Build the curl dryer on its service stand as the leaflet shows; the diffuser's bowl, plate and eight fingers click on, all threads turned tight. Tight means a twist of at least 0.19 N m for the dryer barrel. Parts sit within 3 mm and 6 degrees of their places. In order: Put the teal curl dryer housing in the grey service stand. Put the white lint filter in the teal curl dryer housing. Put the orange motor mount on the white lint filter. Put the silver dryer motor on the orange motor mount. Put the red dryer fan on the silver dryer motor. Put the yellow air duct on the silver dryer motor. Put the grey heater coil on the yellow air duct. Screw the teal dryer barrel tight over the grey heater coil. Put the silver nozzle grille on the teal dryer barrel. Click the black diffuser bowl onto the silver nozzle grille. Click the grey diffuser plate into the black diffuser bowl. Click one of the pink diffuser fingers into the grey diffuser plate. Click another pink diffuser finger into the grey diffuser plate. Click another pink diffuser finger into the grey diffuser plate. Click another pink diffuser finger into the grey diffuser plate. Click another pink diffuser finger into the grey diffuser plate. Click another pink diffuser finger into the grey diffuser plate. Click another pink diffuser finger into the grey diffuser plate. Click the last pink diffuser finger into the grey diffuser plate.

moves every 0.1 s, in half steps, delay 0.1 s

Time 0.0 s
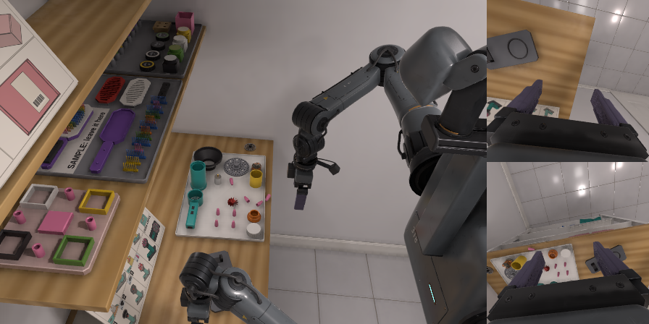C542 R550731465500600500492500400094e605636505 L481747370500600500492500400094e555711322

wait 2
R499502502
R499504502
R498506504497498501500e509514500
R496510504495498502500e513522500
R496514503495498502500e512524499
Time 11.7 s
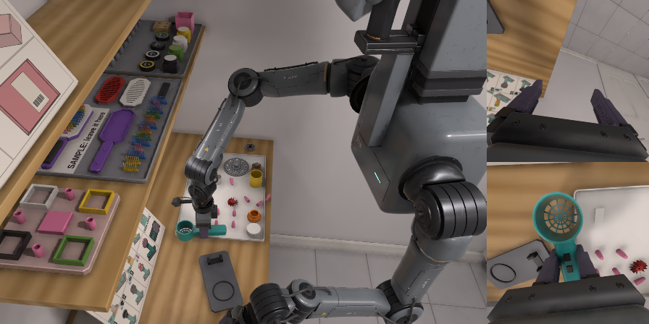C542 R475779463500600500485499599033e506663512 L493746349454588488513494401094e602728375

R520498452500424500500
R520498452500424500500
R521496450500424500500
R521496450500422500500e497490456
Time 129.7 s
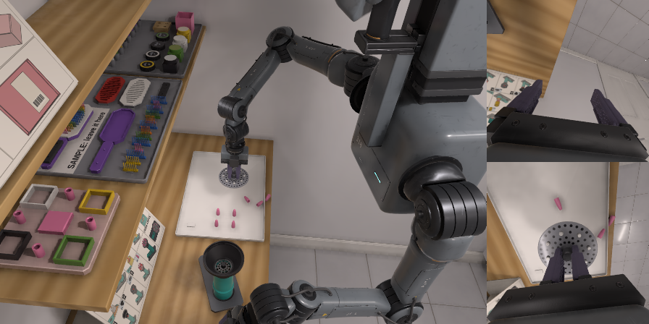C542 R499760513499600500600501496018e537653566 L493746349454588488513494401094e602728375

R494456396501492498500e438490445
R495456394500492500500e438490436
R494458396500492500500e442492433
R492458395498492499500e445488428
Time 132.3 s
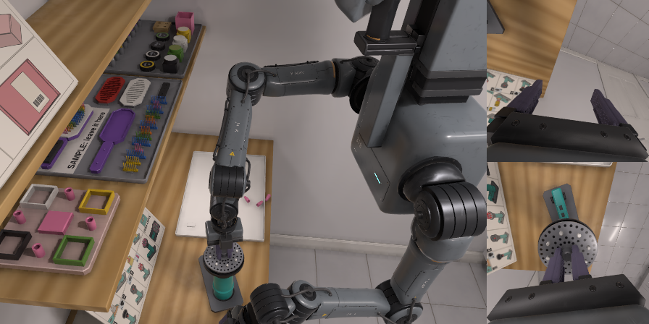C542 R493742416500600501598499518018e504642481 L493746349454588488513494401094e602728375

R500518500
R502514501
R501514503
R502520501
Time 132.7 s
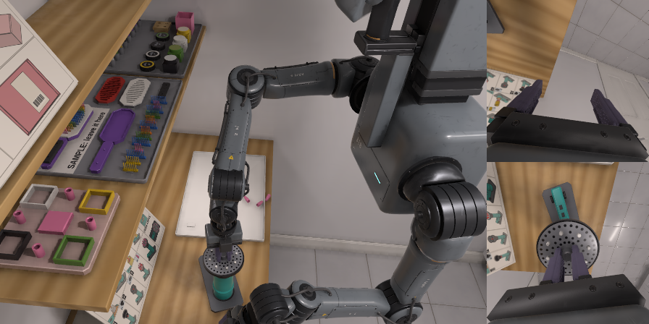C542 R493744416500600500598500518018e505643481 L493746349453588488513494401094e602728375

R503524504
R503526504
R503526504
hold
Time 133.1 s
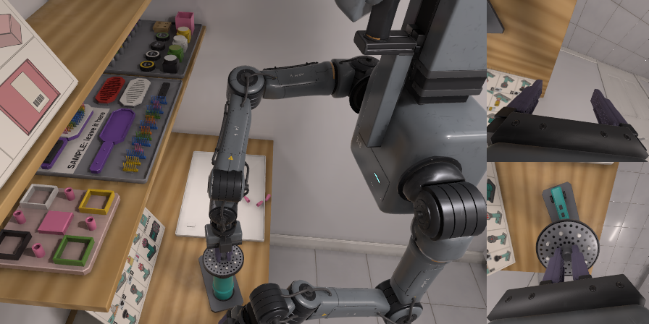C542 R493745416500600500598500518019e505644481 L493746349453588488513494401094e602728375

R503520504
R501514503
R501508503
R502502501
R500496500
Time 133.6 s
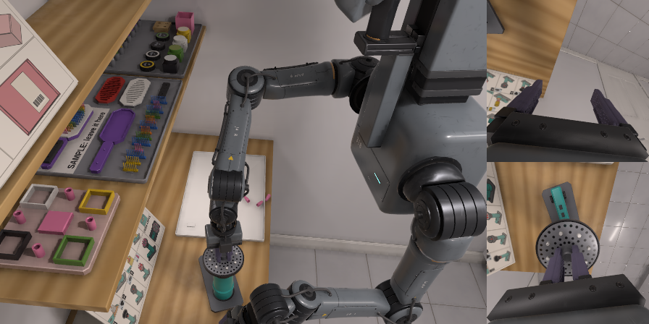C542 R493745416500600500598500518018e505644481 L493746349453588488513494401094e602728375

R500492500
R500490500
hold
hold
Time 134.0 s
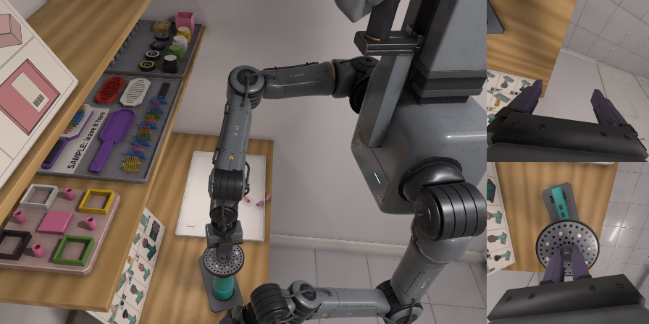C542 R493744416500600500598500518018e504644481 L493746349454588488513494401094e602728375

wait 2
R498500499500500500511
R498504499
R499502502
hold
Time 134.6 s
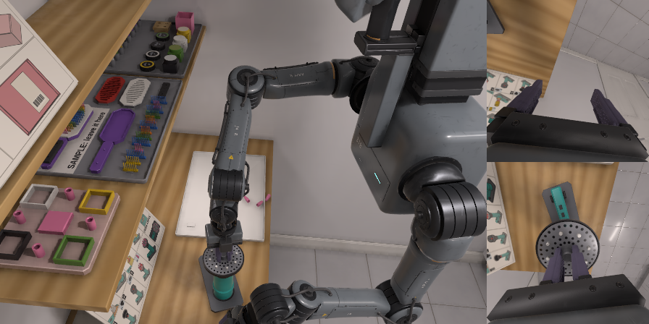C542 R493745416500600500598500519024e505644481 L493746349454588488513494401094e602728375

hold
R500498500
R500488500e498486499
R500474500
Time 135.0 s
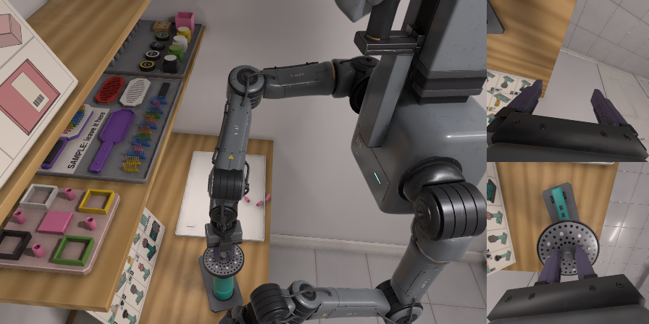C542 R493744416500600500598500518029e504644481 L493746349454588488513494401094e602728375

R500454504500496500500
R500440518500492500500
R492460552500476500500
R489496584501460498500
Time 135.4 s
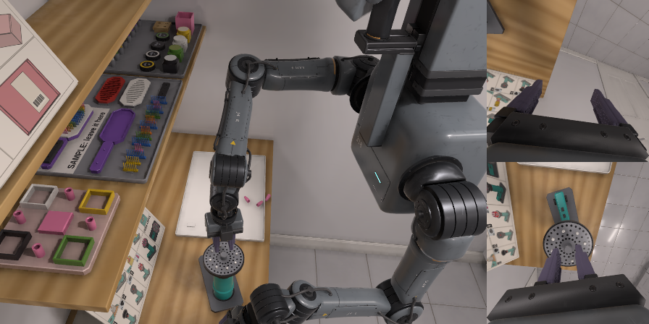C542 R493733419500600500597500524029e504637484 L493746349453588488513494401094e602728375

R489532597501454498500e495494580
R488552595500456500500e499502573
R489560593500456500500
R490562591500458500500
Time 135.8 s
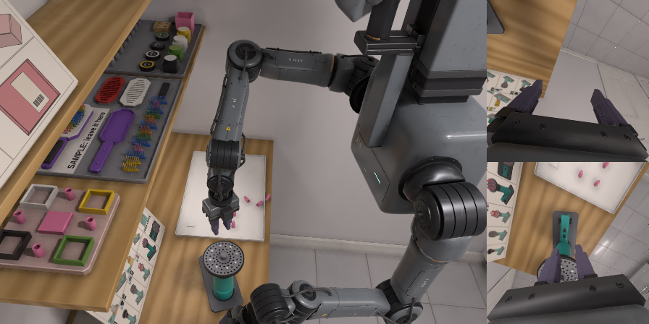C542 R490741440500600500584500555029e503635501 L493746349454588489513494401094e602728375

R489564589500460500500
R490568587500464500500
R489570584500468500500e511546559
R490576582500472500500e517562564
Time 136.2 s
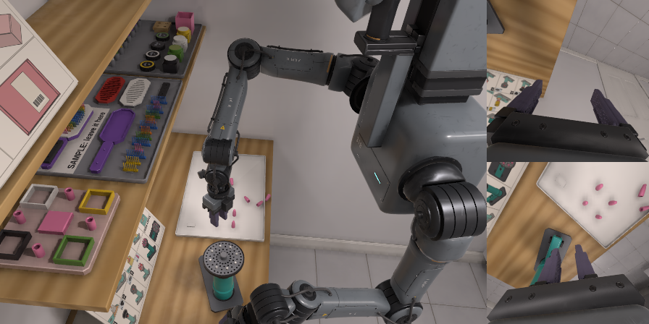C542 R487756459500600500564500577029e504640514 L493746349453588489513494401094e602728375

R491580576499476502500e522570563
R489580571499480502500e521564547
R494576566500484500500e518552531
R494564553500486500500e520546528
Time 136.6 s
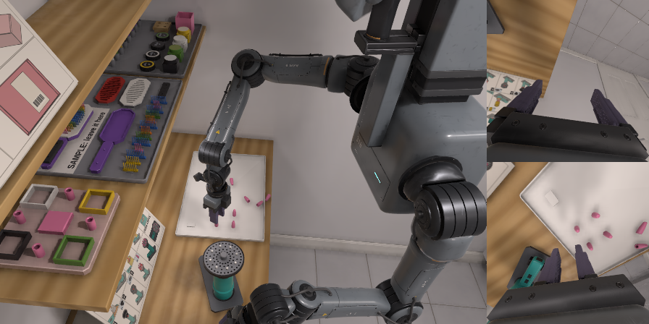C542 R485774476500600500550500587029e508654526 L493746349454588489513494401094e602728375

R495546538500490500500e515538519
R497528523
R497512510499498502500
hold
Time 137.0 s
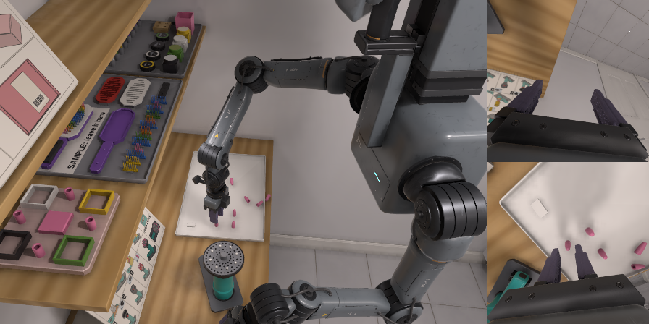C542 R485782483501600500544500590029e511662530 L493746349454588488513494401094e602728375

hold
hold
hold
R500510500502500501494
R500522500
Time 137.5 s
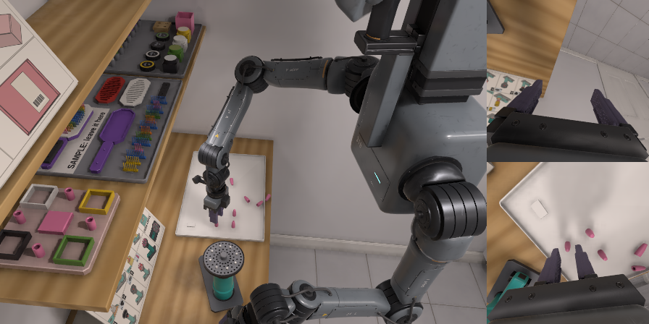C542 R484783484500600500544500590029e512662531 L493746349453588488513494401094e602728375

R501532498
R501536498
R500532500
R500526500
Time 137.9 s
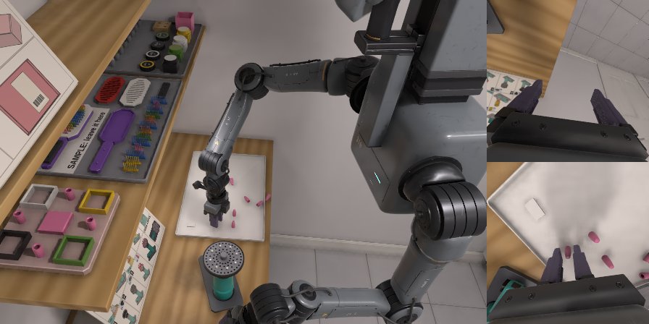C542 R484790483500600501544500590023e512666528 L493746349454588488513494401094e602728375

R500514500
hold
hold
R500500500500500500477
hold
